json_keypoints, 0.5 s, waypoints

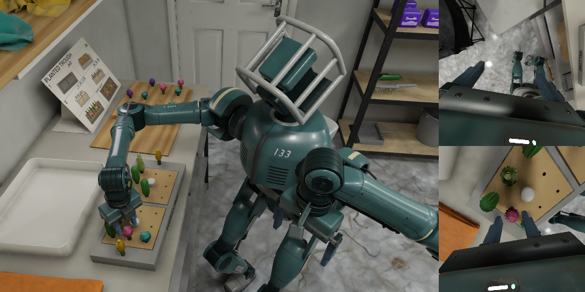R 496 -198 107, 0 -1 -100, -100 -3 0, 41. L 320 260 352, 0 0 -100, 0 -100 0, 110. Base. Camera 727 416 960, -54 -53 -66, -71 70 2
{"right": {"points": [495.7, -196.8, 227.5, 526.6, -197.1, 107.5, 465.2, -199.0, 107.5]}, "left": {"points": [319.5, 259.6, 471.9, 319.6, 194.5, 351.9, 319.6, 324.5, 351.9]}, "base": [0.0, 0.0, 0.000]}

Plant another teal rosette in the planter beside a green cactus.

{"right": {"points": [448.5, -236.8, 320.3, 477.9, -243.0, 200.1, 416.7, -237.5, 200.6]}, "left": {"points": [319.5, 259.5, 472.1, 319.6, 194.5, 352.2, 319.6, 324.5, 352.1]}, "base": [0.1, 0.0, 0.000]}
